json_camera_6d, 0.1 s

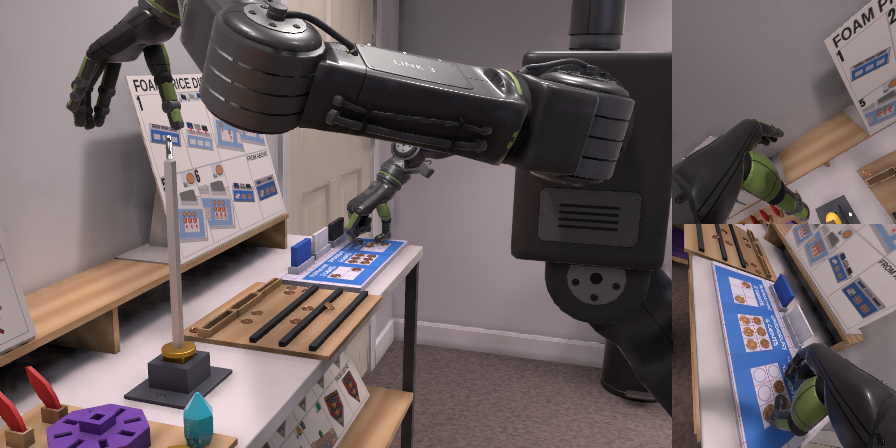R 69 45 1510, 0 97 23, -90 10 -42, 16, tips 17 25 107, 17 67 108, 7 44 66, -10 42 59, -21 41 53. L -253 -132 884, 0 98 22, 95 7 -30, 96, tips 15 12 123, 21 -106 124, 4 -106 125, -13 -107 122, -28 -104 102. Base. Camera 395, 1 -97 -22
{"right": {"position": [0.069, 0.045, 1.510], "rotation": [0.432, 0.204, -0.878, -0.902, 0.097, -0.421], "gripper": 0.016, "thumb": [0.017, 0.025, 0.107], "index": [0.017, 0.067, 0.108], "middle": [0.007, 0.044, 0.066], "ring": [-0.010, 0.042, 0.059], "little": [-0.021, 0.041, 0.053]}, "left": {"position": [-0.253, -0.132, 0.884], "rotation": [0.311, -0.210, 0.927, 0.951, 0.071, -0.302], "gripper": 0.096, "thumb": [0.015, 0.012, 0.123], "index": [0.021, -0.106, 0.124], "middle": [0.004, -0.106, 0.125], "ring": [-0.013, -0.107, 0.122], "little": [-0.028, -0.104, 0.102]}, "base": [0.000, 0.000, 0.000]}

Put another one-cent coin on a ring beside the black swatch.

{"right": {"position": [0.067, 0.031, 1.500], "rotation": [0.465, 0.198, -0.863, -0.885, 0.104, -0.453], "gripper": 0.018, "thumb": [0.017, 0.024, 0.107], "index": [0.017, 0.071, 0.108], "middle": [0.007, 0.044, 0.072], "ring": [-0.010, 0.042, 0.062], "little": [-0.021, 0.039, 0.057]}, "left": {"position": [-0.252, -0.132, 0.884], "rotation": [0.311, -0.211, 0.927, 0.951, 0.071, -0.302], "gripper": 0.096, "thumb": [0.015, 0.012, 0.123], "index": [0.021, -0.106, 0.124], "middle": [0.004, -0.106, 0.125], "ring": [-0.013, -0.107, 0.122], "little": [-0.028, -0.104, 0.102]}, "base": [0.000, 0.000, 0.000]}
